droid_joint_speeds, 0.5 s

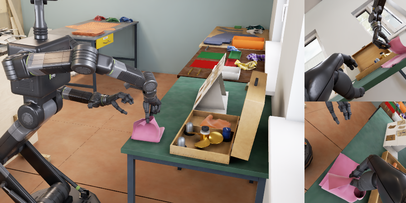R joints 106 4 -130 63 -32 48 119, 535 19 889, 2 -19 -98, -4 98 -19, 0, tips 13 36 126, 23 49 125, 6 51 125, -10 43 56, -22 42 51. L joints -34 11 5 122 -19 16 32, 360 227 850, 87 -16 -47, -46 8 -88, 60, tips 15 -9 124, 24 -84 125, 6 -84 126, -10 -41 66, -21 -39 60. Torso joints 282. Base. Camera 942 -1416 1556, -24 90 -36, 96 27 2

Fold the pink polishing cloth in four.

[-0.04, -0.13, 0.02, -0.12, -0.15, 0.11, 0.15, 1.00, 0.000, 0.000, 0.000, 0.000, 0.000, 0.000, 0.000, 0.000, 0.000, 0.000, 0.000, 0.000, 0.000, 0.000, 0.000, 0.00, 0.00, 0.00, 0.00, 0.00, 0.00, 0.00, 0.38, 0.000, 0.000, 0.000, 0.000, 0.000, 0.000, 0.000, 0.000, 0.000, 0.000, 0.000, 0.000, 0.000, 0.000, 0.000, 0.001, 0.000, 0.000, 0.000]
